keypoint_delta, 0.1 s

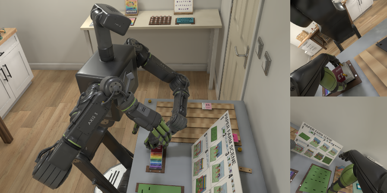R -27 649 601, 0 100 0, 96 0 -30, 96, tips 15 -12 123, 21 106 124, 4 106 125, -13 107 122, -28 104 102. L -15 1026 866, -1 100 -1, 99 1 -12, 55, tips 15 -12 124, 24 -82 125, 6 -82 126, -10 -41 60, -21 -40 54. Base. Camera 1069, -5 63 78, 100 7 0

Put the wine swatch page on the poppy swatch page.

R500500500500500500500500500 L500500500504501500495501501t500503500i500497500m500497500r500500501l500500500 B500500500
